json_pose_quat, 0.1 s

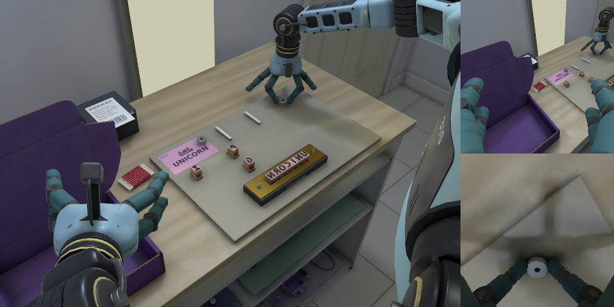R 477 -529 27, 0 0 -100, -87 -50 0, 112, tips 19 -92 115, 19 92 115, -19 18 131, -19 -19 131. L 466 164 319, 54 -77 -34, -83 -54 -12, 112, tips 19 66 131, 19 -66 131, -19 -66 131, -19 66 131. Base. Camera 172 415 720, 32 -65 -68, -89 -45 1
{"right": {"position": [0.477, -0.529, 0.027], "rotation": [0.001, 0.866, -0.501, 0.003], "gripper": 0.112, "thumb": [0.019, -0.092, 0.115], "index": [0.019, 0.092, 0.115], "middle": [-0.019, 0.018, 0.131], "ring": [-0.019, -0.019, 0.131]}, "left": {"position": [0.466, 0.164, 0.319], "rotation": [0.230, 0.701, -0.423, 0.526], "gripper": 0.112, "thumb": [0.019, 0.066, 0.131], "index": [0.019, -0.066, 0.131], "middle": [-0.019, -0.066, 0.131], "ring": [-0.019, 0.066, 0.131]}, "base": [0.000, 0.000, 0.000]}

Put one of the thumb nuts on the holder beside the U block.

{"right": {"gripper": 0.111, "middle": [-0.019, 0.009, 0.127], "ring": [-0.019, -0.008, 0.127]}}
